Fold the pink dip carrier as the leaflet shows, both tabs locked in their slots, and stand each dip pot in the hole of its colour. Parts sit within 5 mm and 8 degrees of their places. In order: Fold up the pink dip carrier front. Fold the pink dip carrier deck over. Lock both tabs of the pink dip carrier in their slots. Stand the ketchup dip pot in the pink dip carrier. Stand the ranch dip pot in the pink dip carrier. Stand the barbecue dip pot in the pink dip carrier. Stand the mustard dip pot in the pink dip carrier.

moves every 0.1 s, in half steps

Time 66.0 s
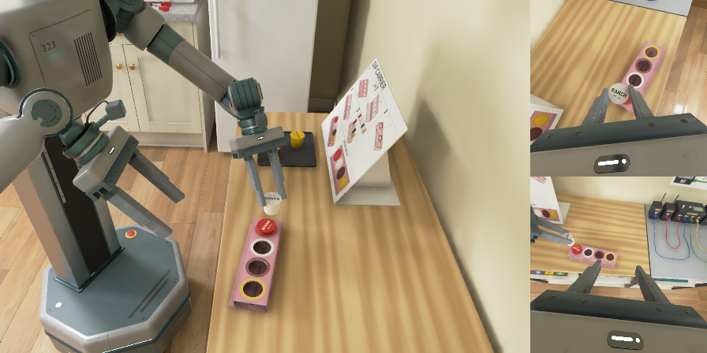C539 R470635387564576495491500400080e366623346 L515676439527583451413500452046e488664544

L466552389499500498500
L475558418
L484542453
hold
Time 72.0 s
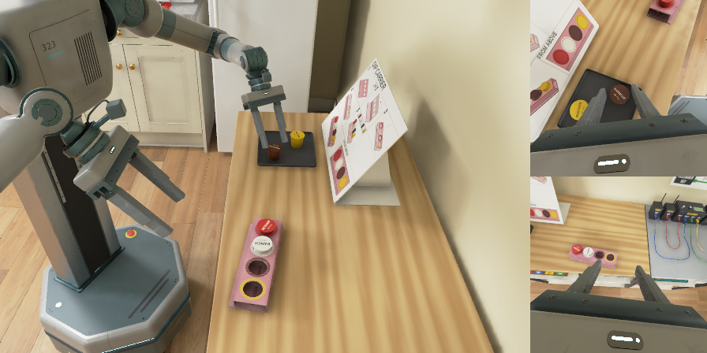C539 R470635387564576495492500400080e366623346 L518692523527583452413500451060e461653630

L498524501500500500497
L496512501500500500497
L498504501500500500497
L498500501500500500497
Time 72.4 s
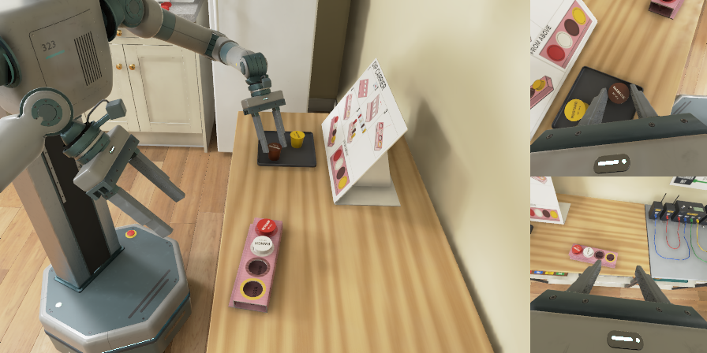C539 R470635387564576495492500400080e366623346 L518696523527583452413500451054e460654629

L498498501500500500497
L498498501500500500497
L498498501500500500497
L498498501500500500497
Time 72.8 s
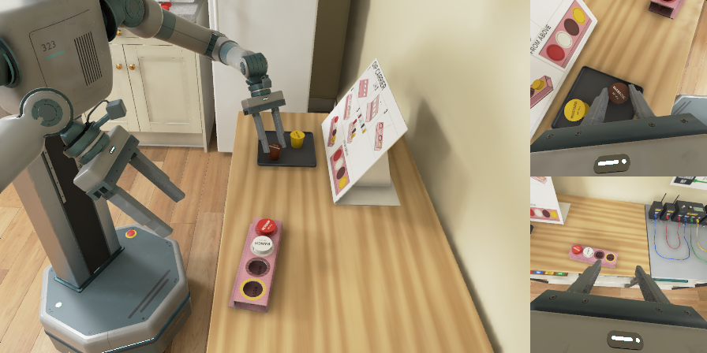C539 R470635387564576495492500400080e366623346 L518696523527583452413500451048e460654629

L498498501500500500497
hold
L498498501500500500497
L497498499499500498497
L497498499499500498497
L497498499500500500497
